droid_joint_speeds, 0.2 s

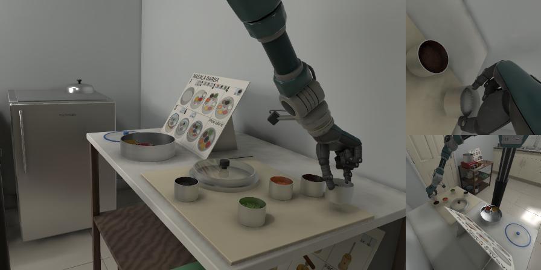R joints 46 64 -92 59 24 -20 60, 494 -589 79, -7 -36 -93, 98 -17 -1, 34, tips 15 12 124, 15 78 125, 6 44 67, -10 40 60, -21 40 54. Torso joints 914. Base. Camera -232 -837 340, 70 67 -24, 70 -71 6

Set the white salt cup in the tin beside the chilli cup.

[0.03, 0.41, 0.17, 1.07, -0.29, -0.54, 0.08, 0.80, 0.000, 0.000, 0.000, 0.000, 0.000, 0.000, 0.000, 0.000, -0.007, 0.000, 0.000, 0.000, -0.001, 0.003, -0.005, -0.001, 0.000, 0.000, 0.00]
